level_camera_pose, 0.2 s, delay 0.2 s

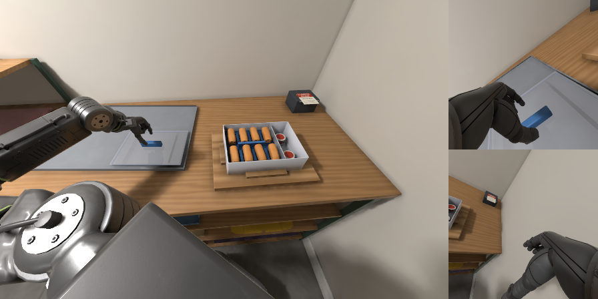R 454 79 42, 0 100 0, 54 0 84, 81, tips 13 -10 103, 18 89 104, 3 90 105, -11 90 102, -24 88 86. L -292 396 414, 17 98 -1, -2 0 -100, 30, tips 13 -10 105, 13 -69 106, 5 -36 62, -8 -34 55, -18 -32 50. Base. Head 33 48. Camera 469, 0 75 66, 100 0 0
R614520260500600500554500584081t500500500i500500500m500500500r500500500l500500500 L427599354517598499498500400030t500500500i500500500m500500500r500500500l500500500 B500500500 E500500

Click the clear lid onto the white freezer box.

L427599354517598499498500400031m500500499
